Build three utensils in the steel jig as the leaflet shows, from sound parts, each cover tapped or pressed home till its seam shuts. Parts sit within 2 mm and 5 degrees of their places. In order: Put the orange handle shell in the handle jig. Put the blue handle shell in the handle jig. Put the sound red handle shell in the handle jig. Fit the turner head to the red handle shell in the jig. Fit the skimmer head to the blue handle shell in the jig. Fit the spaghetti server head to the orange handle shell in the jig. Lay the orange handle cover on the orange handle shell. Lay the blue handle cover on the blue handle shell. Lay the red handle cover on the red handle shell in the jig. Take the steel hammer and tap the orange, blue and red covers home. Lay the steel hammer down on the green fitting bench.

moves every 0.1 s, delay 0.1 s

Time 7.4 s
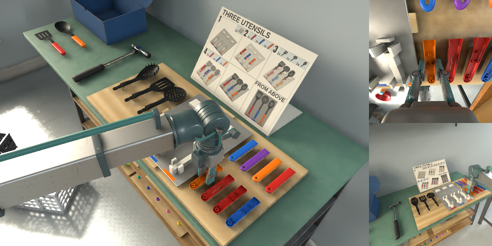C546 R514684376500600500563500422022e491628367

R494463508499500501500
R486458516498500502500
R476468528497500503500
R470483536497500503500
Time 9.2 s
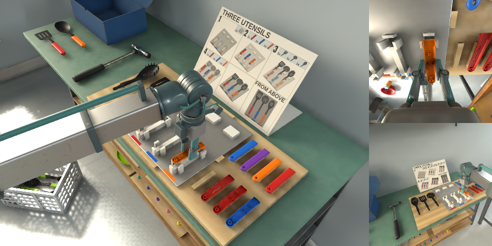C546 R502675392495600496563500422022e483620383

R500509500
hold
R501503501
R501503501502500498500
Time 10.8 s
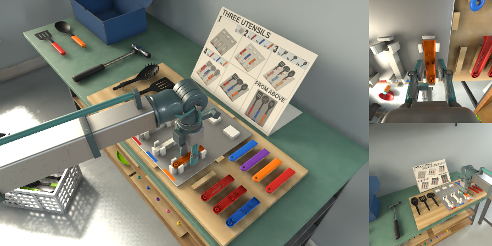C546 R502680392500600500563500422035e480625380

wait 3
R500489499
R503478497
R512470485
R523471472
R533480460
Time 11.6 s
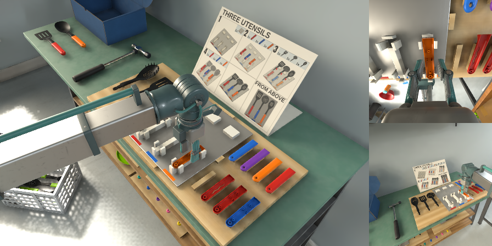C546 R503675390500600500563500422035e481620379

R538489453
R541496450
R542499448
R543500448
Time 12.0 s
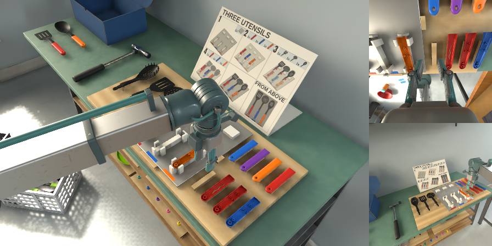C546 R514670376500600500563500422035e491615367

R542501448
R541503450
R538507453
R531512462
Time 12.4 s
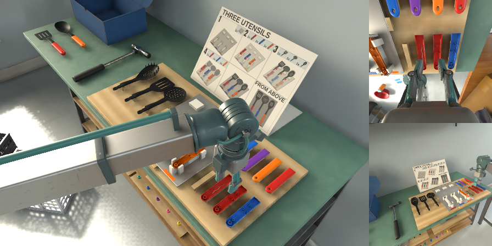C546 R528670359500600500563500422035e504615353

R523517472
R513517484
R506514492
R502509498
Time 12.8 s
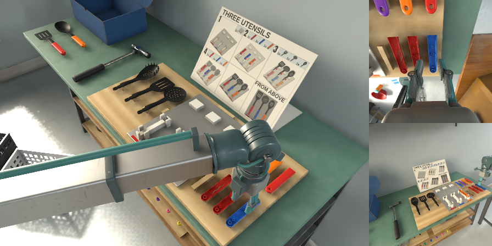C546 R536674349500600500563500422035e512619343

R500506500
hold
hold
hold
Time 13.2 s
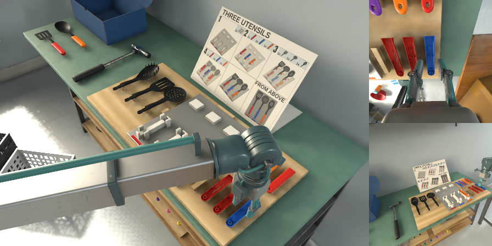C546 R537677348500600500563500422035e512622343

hold
R501508501
R501514501
R501518501
R501517500
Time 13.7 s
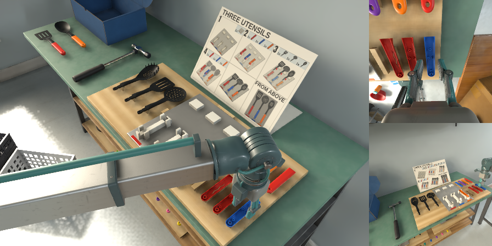C546 R537679348500600500563500422035e513623343

R500512500
R500509500
hold
hold
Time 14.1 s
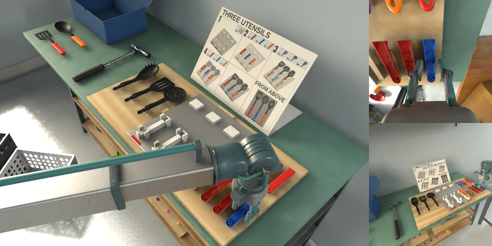C546 R537683348500600500563500422035e513627343

hold
R500500500500500500465
hold
hold
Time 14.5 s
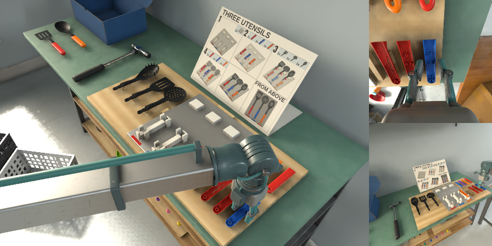C546 R537684348500600500563500422033e513628343

hold
hold
hold
hold
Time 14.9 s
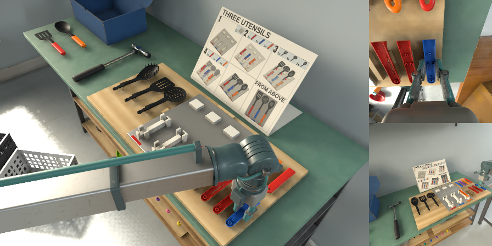C546 R537684348500600500563500422022e513628343

hold
R500488500
R499476501
R493463509
R484459519500500501500
R472467533
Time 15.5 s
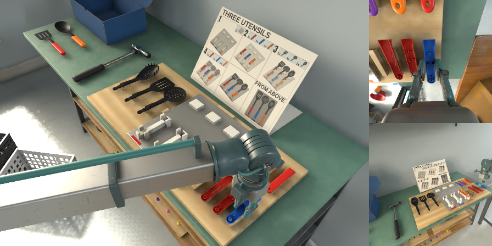C546 R537678349500600500563500422022e512623344

R464480543499500501500
R458492549499500501500
R456498552499500501500
R455500553
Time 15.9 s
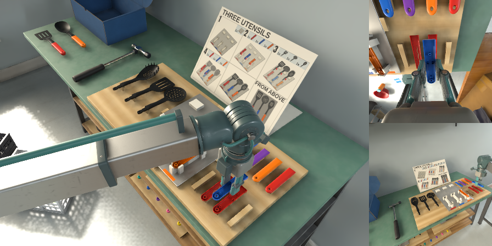C546 R527670361499600499563500422022e503615355

R455500553499500502500
R456500553
R456500553
R456500553500500501500
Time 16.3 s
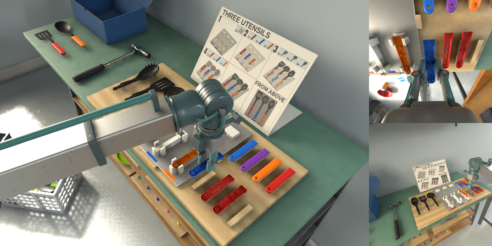C546 R512670379498600498563500422022e490615370

R456500552499500501500
R457501551
R459503548
R466507540500500501500
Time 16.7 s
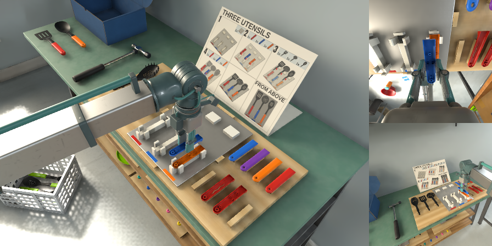C546 R498670396497600497563499422022e478615386

R474511531
R484513519
R491513510500500501500
R497510504
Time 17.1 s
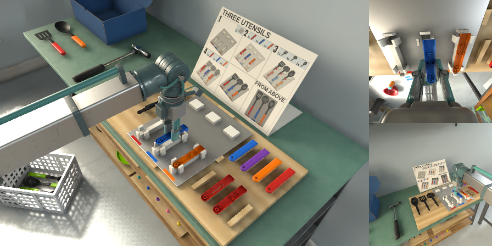C546 R489672407497600496563499422022e470618396

R499506502
hold
hold
hold
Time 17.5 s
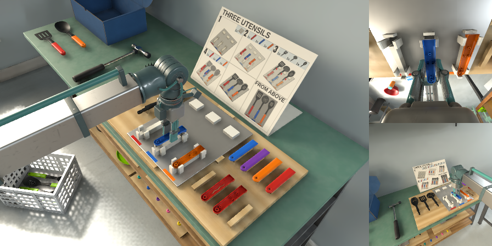C546 R488675409496600496563500422022e469620397

R500504500
R500508499
R500510499
R500509500
R501506501
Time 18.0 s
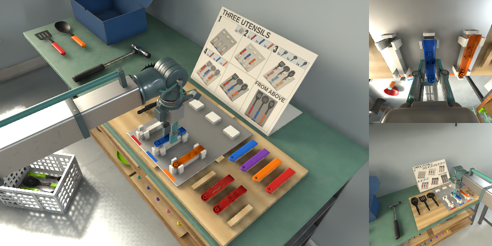C546 R488677408496600496563500422022e469622397

hold
R501503501502500498500
R500504500503500497500
R500505499503500496500
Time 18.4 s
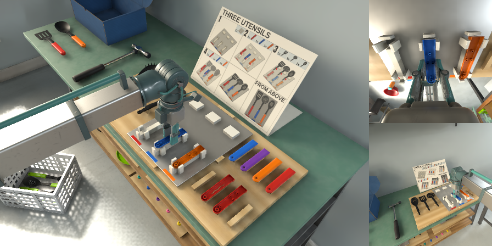C546 R488679409496600497563500422022e469623397

R500505499503500496500
hold
hold
hold
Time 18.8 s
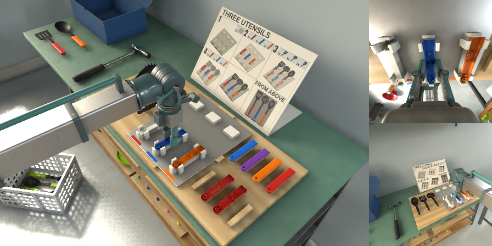C546 R488680409501600500563500422022e467625395

hold
R500500500500500500514
hold
hold
hold
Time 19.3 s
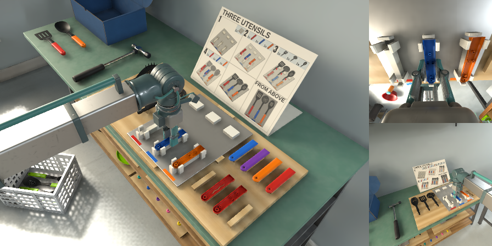C546 R488680408501600500563500422024e467625395

hold
hold
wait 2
R500489500
R502478497
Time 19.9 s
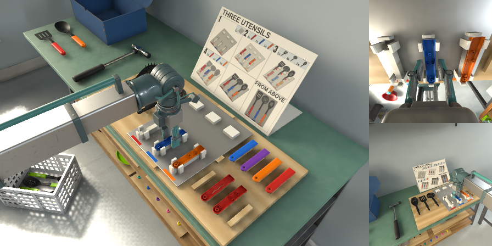C546 R488680408501600500563500422036e467625395

R512470486
R523471473
R534480461
R539489454
